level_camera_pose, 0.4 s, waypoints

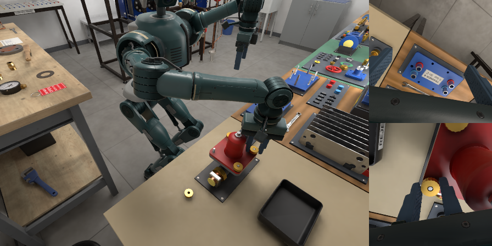R 226 457 388, 2 100 1, -97 1 24, 28. L 237 332 760, 0 100 0, 43 0 90, 110. Base. Camera 1354, 1 67 74, 100 -1 0
R556614347502600501403501524028 L559583440500600500543500590110 B500500500

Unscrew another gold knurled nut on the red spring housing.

R556614347502600500406501534000
